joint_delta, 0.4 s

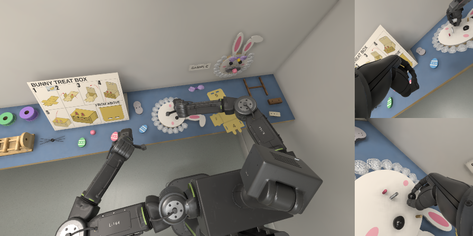R joints 85 0 -113 74 51 -64 96, 574 79 36, 0 1 -100, 100 -6 0, 9, tips 12 27 104, 13 60 105, 5 38 53, -8 36 47, -18 35 43. L joints 107 100 -114 137 57 -59 46, 395 349 150, 0 0 -100, -100 0 0, 0, tips 14 -34 90, 17 -43 91, 6 -37 57, -8 -35 51, -18 -34 46. Torso joints 765. Base. Camera 99 236 1019, 38 -14 -91, -21 -98 7

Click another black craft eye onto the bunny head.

R514501509507514485487495t500504500i499497501m500499510r500498508l501498507 Lt501498499i500502499m500500500r500500499l500500499 B500500500
